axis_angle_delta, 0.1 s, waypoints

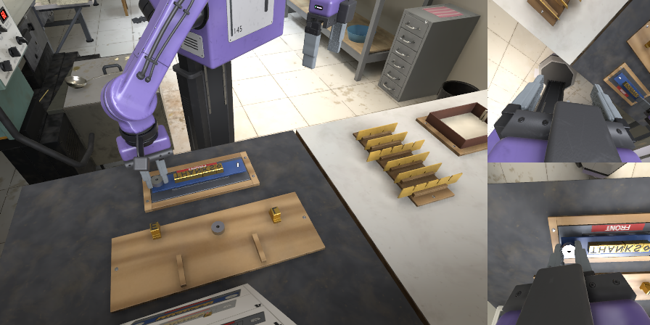R 278 -487 40, 0 0 -100, 37 93 0, 24. L 415 -82 231, 0 0 -100, 0 -100 0, 94. Base. Camera 720 -665 526, -48 51 -71, 73 68 -1

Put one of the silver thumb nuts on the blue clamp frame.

right position: 0.1 -0.1 0.0; rotation: 0.00 0.00 1.00 37.4; gripper: 4.1
left position: 0.0 0.0 0.0
base: 0.1 0.0 0.0
